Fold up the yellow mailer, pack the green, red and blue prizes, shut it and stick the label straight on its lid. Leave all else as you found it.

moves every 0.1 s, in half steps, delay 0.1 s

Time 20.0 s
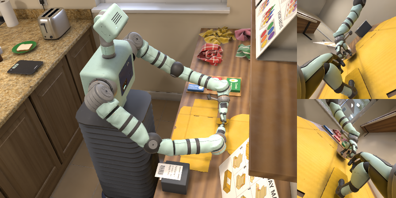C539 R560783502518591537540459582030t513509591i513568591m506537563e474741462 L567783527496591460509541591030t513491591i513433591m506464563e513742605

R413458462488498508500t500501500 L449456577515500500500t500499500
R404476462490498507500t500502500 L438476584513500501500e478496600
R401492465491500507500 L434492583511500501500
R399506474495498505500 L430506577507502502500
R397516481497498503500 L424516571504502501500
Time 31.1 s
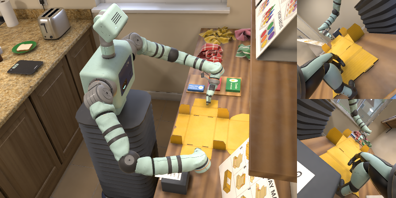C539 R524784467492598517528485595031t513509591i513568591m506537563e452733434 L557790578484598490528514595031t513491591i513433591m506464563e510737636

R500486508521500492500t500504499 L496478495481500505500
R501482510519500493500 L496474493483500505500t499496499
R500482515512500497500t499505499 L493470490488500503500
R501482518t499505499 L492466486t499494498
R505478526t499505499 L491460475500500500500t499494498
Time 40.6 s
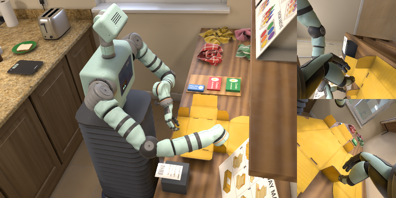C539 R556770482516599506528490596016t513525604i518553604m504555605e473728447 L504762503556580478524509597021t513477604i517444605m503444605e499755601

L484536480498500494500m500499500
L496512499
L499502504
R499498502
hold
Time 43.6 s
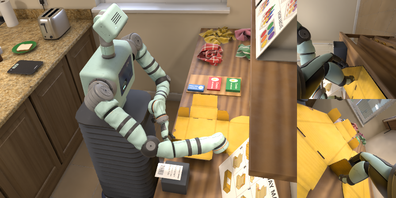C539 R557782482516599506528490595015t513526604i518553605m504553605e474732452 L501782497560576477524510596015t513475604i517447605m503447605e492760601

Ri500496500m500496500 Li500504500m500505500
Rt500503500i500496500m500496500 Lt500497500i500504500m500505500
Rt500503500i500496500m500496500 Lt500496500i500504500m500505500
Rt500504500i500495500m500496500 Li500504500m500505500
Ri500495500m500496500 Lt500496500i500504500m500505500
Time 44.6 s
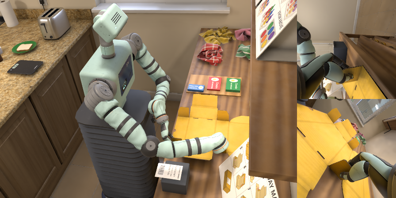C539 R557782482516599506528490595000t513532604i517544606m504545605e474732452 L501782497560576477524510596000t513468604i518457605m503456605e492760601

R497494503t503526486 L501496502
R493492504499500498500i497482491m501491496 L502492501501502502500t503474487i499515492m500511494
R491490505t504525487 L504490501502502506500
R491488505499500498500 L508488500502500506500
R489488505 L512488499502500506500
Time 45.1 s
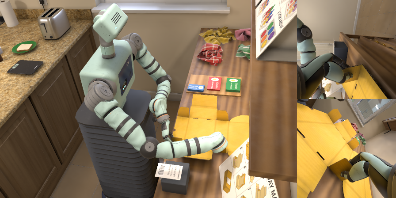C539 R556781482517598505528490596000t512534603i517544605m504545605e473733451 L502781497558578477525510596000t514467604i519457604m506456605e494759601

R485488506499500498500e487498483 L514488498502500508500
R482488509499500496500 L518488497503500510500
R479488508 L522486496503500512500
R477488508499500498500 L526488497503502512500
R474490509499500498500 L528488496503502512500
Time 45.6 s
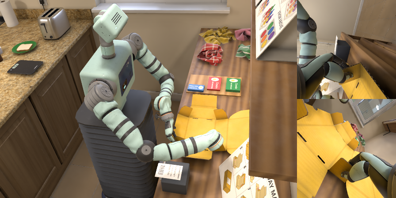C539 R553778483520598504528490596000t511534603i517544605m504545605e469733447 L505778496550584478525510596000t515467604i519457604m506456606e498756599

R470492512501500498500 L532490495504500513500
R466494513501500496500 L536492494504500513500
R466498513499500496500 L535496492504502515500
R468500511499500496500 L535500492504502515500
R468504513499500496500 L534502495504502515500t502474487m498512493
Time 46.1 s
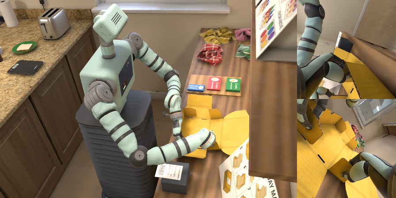C539 R546777485524597503528490595000t511535603i517544605m504545605e462735442 L512777494537591481525510596000t515467604i519457604m506456606e505750597

R470506512t508525487i499481490m500490495 L532504497504500513500
R474506511499500498500 L531506498503500512500
R475512509 L528510496503500510500
R483514507500500500500 L524510497502500508500
R491514505 L518506499
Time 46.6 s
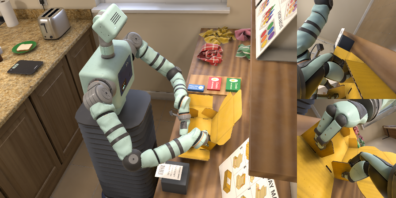C539 R540778487528596503528489595000t509535603i518543605m503545605e456738440 L518779493525595484525510596000t516466604i519456605m506457605e510744595

R492510502t511525487 L513502501501500502500
Lt499476487
hold
hold
Lt499477488
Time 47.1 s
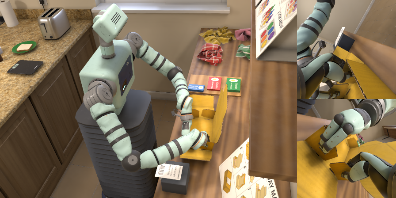C539 R539780488528596503528489595000t510535603i518543605m502545605e455738439 L519780493523596484525510596000t516466604i519456605m506457605e511744594

R499504502 Lt499488495i498507497m498506497
R501504502 L502496501t500501500i500499500m500500501
L502494501m501499500
L499486504499498498500t500501500i501499500m501498500
Rt511525487i498481489 L481454514498496492500t500501500i500498500m501498499
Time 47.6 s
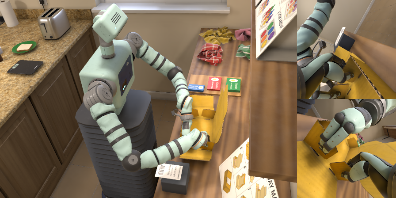C539 R539780488528596503528489595000t510535603i518543605m503545605e455738440 L519779493524596484525510596000t517468604i519454605m506455606e511743594

L463424525496492485500t500503500i500497500m501497500
L444432538495490481500t498510500i500490500m500490500
L430458548495492481500t497515500i499486500m498488499
L420492555497496482500t497518500i499482500m498482499
L417520558498498484500t498515500i499485500m498486500
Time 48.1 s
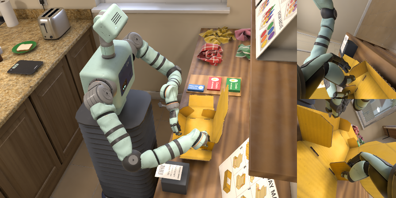C539 R540780488528596503528489595000t511535603i518543605m503545605e455738440 L506765502539590482520511597023t515479604i519443605m506445605e510746600

L429544557499498488500m498488500
L449558549499498490500
L476556534m499497500
L500544516
Rt512525487 L523522502
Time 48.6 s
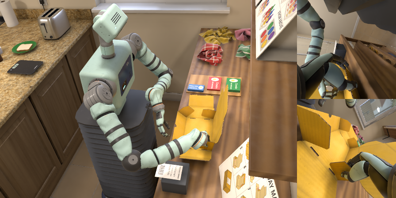C539 R539780488528596503528489595000t511535603i518543605m503545605e455738440 L494779514547586481520510598048t513491604i518431605m504430605e497757614

L538500494
L541490491
L539488491
L535488492
R496504501497500497500 L533490493e524478497
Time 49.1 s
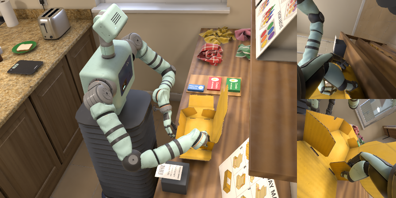C539 R540780488528596503528489595000t512534603i518543605m503545605e455738440 L503779512547586482520510598048t513491604i518431605m504430605e502753613

R494506502490500478500 L529492494e522480498
R492508502482500459500 L524494496
R490510503480500451500 L518496497m498499501
R490508503480500450500 L512498497
R493506504479500448500 L506498498m498498501
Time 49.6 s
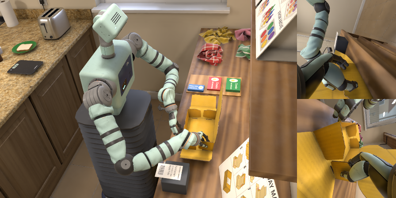C539 R539780488556582491525493596000t512534604i518543605m503544605e446744440 L510777511547586482520510597047t513491604i518431605m504432605e507749613

R493506504479500448500
R491506505477500446500 Lm499497501
R491506505478500450500
R495502504487500468500
hold
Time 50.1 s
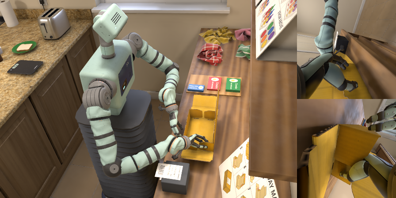C539 R539781488586547480523500597000t515534604i518543605m503543605e431755446 L510777511547586482520510598048t513491604i518431605m503430606e507748613

R496502501
Rt506526487
hold
L499494513500502500500m500498499
L500478546501508504500
Rt505526487 L502462574503510510500m500500499
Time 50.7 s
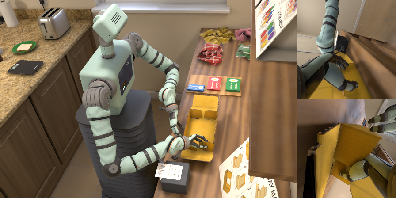C539 R539781488587545479523500597000t516533604i518543605m503543605e430755447 L510777512547586481520510597049t513491604i518431605m503429606e507748614

L515456585502508516500m501501500
L528456586505504517500m501502500
L534454584505502519500
L535454582506502521500
L539460581506502521500
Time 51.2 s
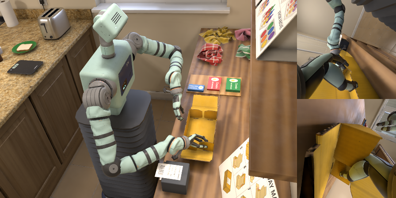C539 R539781488587545479523500597000t515533604i518543605m503543605e430755447 L515766534534592481525511596048t513491604i518431605m504430605e514730636

Rt504526487 L547466580505502519500
L557474578505502519500
L566482573503502518500
L571488570503504518500
L573492567503504518500
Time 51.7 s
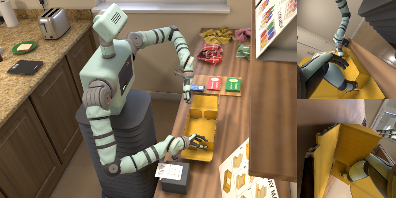C539 R539781488587545479523500597000t515533604i518543605m503543605e430755447 L529759555517597484525511596048t513491604i518431605m504430605e512708654

L572494565502502516500
L573496567502502516500
L571498568502502516500
L561506570503502512500
Rt503526487m501491494 L545526573504502507500
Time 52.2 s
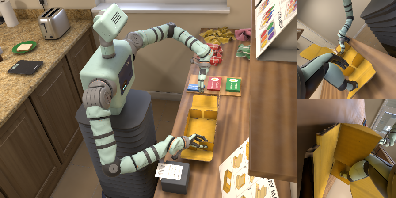C539 R539781488587545479523500597000t515533604i518543605m503543605e430755447 L549758575500599485526514596048t513491604i518431605m504430605e511706656

L528538565
L512524536
L501504510
hold
Rm503490494 L497498497500500500500
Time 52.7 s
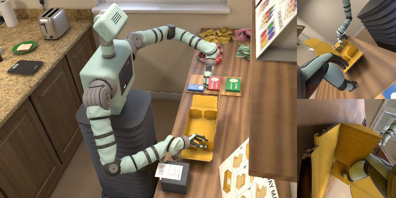C539 R539781488587545479523500597000t514533604i518543605m501543604e430755447 L556764588496599486526514595048t513491604i518431605m504430605e510708657

L498498499
hold
Rt503526486m501491494 L496508501
L494544502
L495568504500498500500
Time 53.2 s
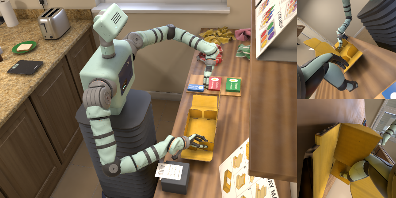C539 R539781488587545479523500597000t514533604i518543605m503543604e430755447 L556765588496599486526514595048t513491604i518431605m504430605e509709657

L496552501
L494524493
L491502482
L491492475498500501500
L492488471487500504500
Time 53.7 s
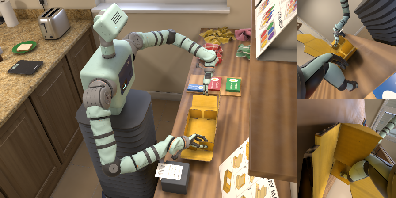C539 R539781488587545479523500597000t514533604i518543605m502543604e429755447 L555777587496599486526514596048t513491604i518431605m504431605e509715655

Rt502526487m502490494 L489488468476500504500
L489490468473500507500m499498500
L488488464471500508500
Rm500492495 L483478447469500509500e488554480
L479470431473500507500e484566471
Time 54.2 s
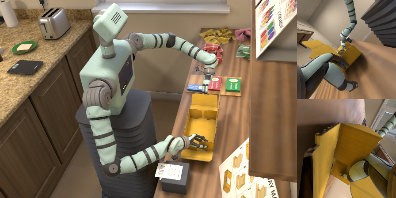C539 R539781488587545479523500597000t514533604i518543605m504543604e429755447 L552774577491594466524535590048t513491604i518431605m503430605e508722653

L477472425481500505500m500499501e491552467
Ri498482490m502490494e496506509 L478474427488500503500
L479478431
L480482437
Rm499494496 L483494447m501499500
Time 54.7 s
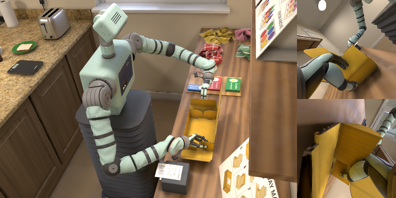C539 R539781488587545479523500597000t513533604i518543605m505543604e429756448 L547767558487587452523550584048t513491604i518431605m503431606e507732645

Rm498495497 L485504452
L486512458501500498500
Rm499493496 L488518464503500497500
L489520468508500498500
L490520470512500497500
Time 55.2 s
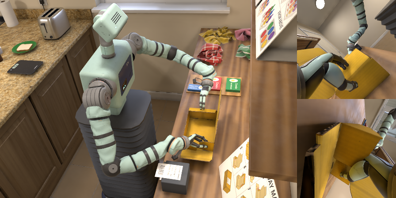C539 R539781488587545479523500597000t513533604i518543605m505543604e429756448 L544769545488587453523549584047t513491604i518431605m504432605e510735638

L492518477523500494500
L496516487533500491500
L497516490535500490500m499499500
L496514493535500490500
L496512495535500490500m499500500
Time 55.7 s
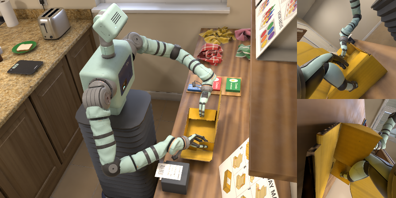C539 R539781488587545479523500597000t513533604i518543605m504543604e429756448 L543775540493596474525527593049t513491604i518431605m504429605e516730633

L498510494531500491500i499500500
L499504496517500495500m500501500e518476483
L498500501505500496500m500502500
L498498501
hold
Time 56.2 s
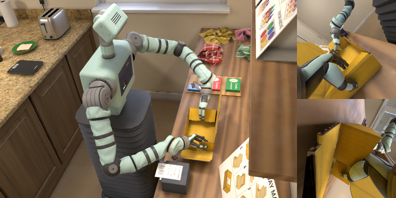C539 R539781488587545479523500597000t513533604i518543605m504543604e429756448 L543778540499600495526505596049t513492604i517430605m503429605e521723629

L498498501i500500501
L499502502504500499500i500505500m501500500
L501506504508500498500i500501500
L501510504512500497500t500492500i500504500m500502500
L499512504513500496500
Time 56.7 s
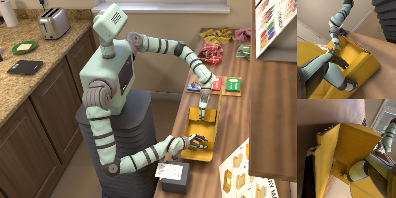C539 R539781488587545479523500597000t513533604i518543605m504543604e429756448 L543779540500600498526502596048t513492604i517432605m504430605e522723628

L500512506513500496500t500492500i500504500m500503500
L500512506513500496500t500494500i500505500m500503500
L499512504513500496500t500495499m500504499
L501512504512500497500t500495499i500505499m500504499
L500508506508500498500t500496499i500504499m500504499
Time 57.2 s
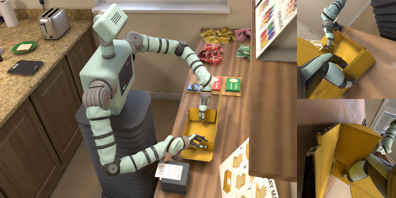C539 R539781488587545479523500597000t513533604i518543605m504543604e429756448 L543783542503599510526489596035t513482604i517436605m503434605e523721625

L500506506t500497500i500504499m500503500
L500502506496500501500
L500500508488500503500t500498500
L500500508483500505500
L501500510477500506500m500502500
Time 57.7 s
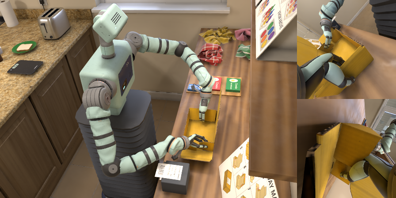C539 R539781488587545479523500597000t513533604i518543605m504543604e429756448 L544784543502600509526490596028t513478603i517438605m503437605e523722625

L501498512475500507500
L503498512472498506500i500504500
L503498510480498503500t500499500i500505500
Lt500496499i500507499m500504499
Lt500495499i500509499m500505499
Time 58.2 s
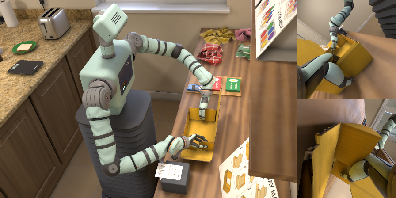C539 R539781488587545479523500597000t513533604i518543605m504543604e429756448 L544784544497599488526512596028t513477603i517437605m503436605e517728632

Lt500495499
R498498501500500500500 L498498501t500495499i500510498m500505499
Lt500494499i500510498m500506499
Lt500492498i500510498
Lt501490498i499510498m500505499
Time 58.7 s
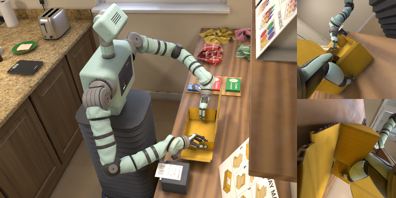C539 R539781488586546479524500597000t513533604i518543605m504543604e429756448 L544785544497599488526512596022t513474603i518440605m503439605e517729632

Lt501489497i499511498m500506499
Lt501488496i499512497
R498500499498500494500 L501496502t501486496i500513497m500507498
R497504497498498492500 L501494504t502485495i500513496
Lt502485495i500514496m501508498
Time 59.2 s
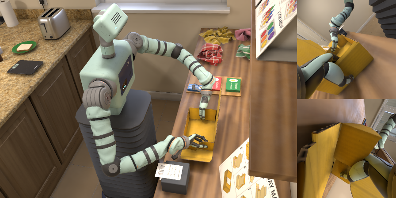C539 R539781488587545479524500597000t513533604i518543605m504543604e429757448 L544785545497599488526512596018t513473603i518442605m503441605e517729632

Lt502485494i499516495m501509497
L501498502501502502500
Lt502483494i499517495m500509497
L498498501500500500500
Lt502483493i499517494m500509497
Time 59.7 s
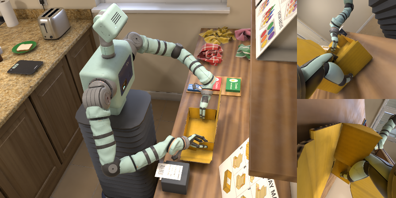C539 R539781488587545479523500597000t513533604i518543605m504543604e429756448 L544784545496599488526512596013t514469602i518444605m504443605e517728632

Rt503527486i498483491 Lt502481492i499518494m500510497
Lt502480491i499519493m500510496
L499496498
L499496496504500499500t503479491i500519493m500510496
L496496495515500496500
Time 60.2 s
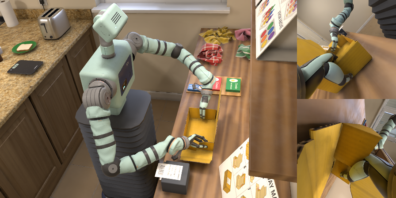C539 R539781488587545479523500597000t513533604i518543605m504543604e429756448 L544784545497599488526512596011t513468602i517445605m503445605e517728632

L496496493525500493500
L495496491529500492500
L495494491519500495500
L497494497496500501500t503477489i499515494m501506497
L498496501477500506500
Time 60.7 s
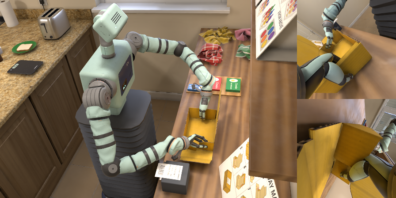C539 R539781488587545479523500597000t513533604i518543605m504543604e429756447 L544784545502600507526493596009t513470603i518448605m503448604e522722627

L499498502471500508500
L499498502471500508500
L499498502469500509500
L500498500476500504500
L499496498496500499500
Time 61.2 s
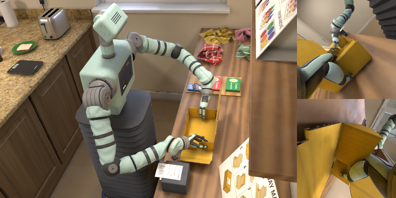C539 R539781488587545480523500597000t513533604i518543605m504543604e429756447 L544784545495598483526518595007t514467602i518448605m504447604e516730633

L497496497513500496500t503481491i499516493m500507497
L497496497519500495500
L497496497515500496500
L498496499508500498500
hold
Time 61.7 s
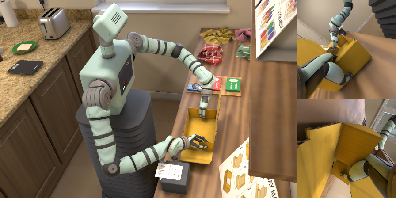C539 R539781488587545480523500597000t513533604i518543605m504543604e429756447 L544784545498600491526510596006t514467602i519448605m504447604e518727632

hold
L499496496510500497500
L498496494521500494500
L496494493525500493500
L496494493521500494500
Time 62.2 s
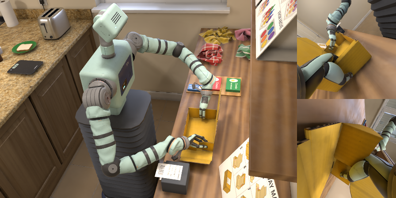C539 R539781488587545480523500597000t513533604i518543605m504543604e429756447 L544784545500600499526501596006t514467602i519449605m504448604e520725630

L496496495502500499500
L498496499481500505500
L499496502471500508500t502479490m500504499
L499498502469500509500
L499498502469500509500
